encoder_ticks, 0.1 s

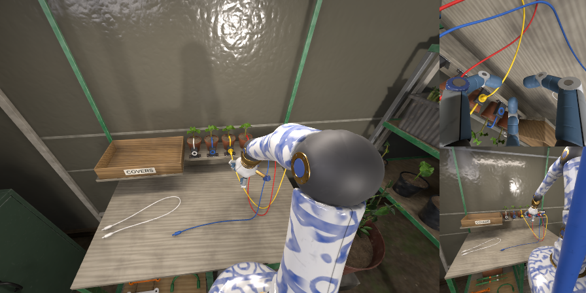R joints 15 12 14 120 -5 24 -106, 536 -12 223, 42 0 -91, -30 94 -14, 40, tips 0 -28 132, 24 14 132, -24 14 133. Torso joints 577. Base. Camera 26 142 794, 78 -8 -62, -10 -99 0
2213,2188,2206,3410,1988,2317,836,40,0,-28,132,24,14,132,-24,14,133,577,0,0,2048

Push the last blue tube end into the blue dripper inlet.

2187,2186,2251,3430,2011,2350,824,40,0,-28,132,24,14,132,-25,14,133,577,0,0,2048
